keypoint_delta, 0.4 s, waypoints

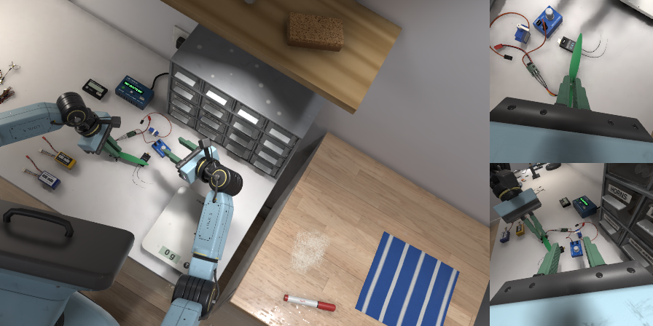R 43 1372 613, -63 46 62, 70 0 71, 45. L -125 1446 621, 49 86 -15, -30 1 -95, 8. Camera 1479, 16 91 38, 98 -17 0

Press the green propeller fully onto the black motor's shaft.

R500500500 L500499500494501485504501515
